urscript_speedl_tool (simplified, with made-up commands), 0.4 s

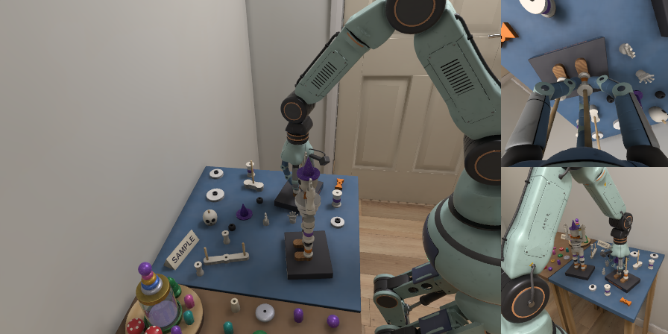R 81 676 836, -3 100 -2, -95 -3 -31, 12, tips 0 -14 146, 13 7 147, -12 7 146. Base. Camera 1549, -5 59 81, 100 8 0

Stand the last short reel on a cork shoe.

speedl(in_tool([0.000, 0.000, 0.007, 0.00, 0.00, 0.00]), a=5)
rq_move(255)
set_thumb([0.000, 0.000, 0.000])
set_index([0.000, 0.000, 0.000])
set_middle([0.000, 0.000, 0.000])
set_base([0.000, 0.000, 0.000])
